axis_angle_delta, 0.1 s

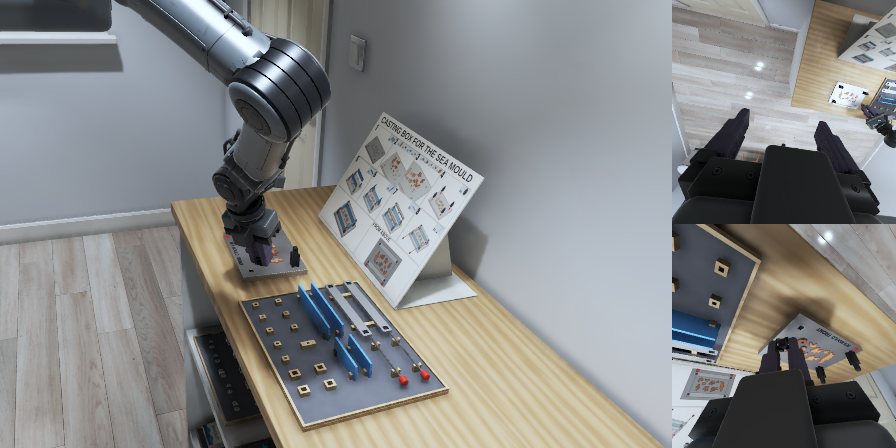R 328 -142 63, 30 26 -92, -68 74 -1, 16. L 440 374 554, 0 0 -100, 0 -100 0, 94. Base. Camera -6 -1152 665, 39 81 -44, 91 -40 8

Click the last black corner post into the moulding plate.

right position: -0.7 0.3 -0.2; rotation: -0.35 0.30 0.89 19.1; gripper: 0.0
left position: 0.0 0.0 0.0
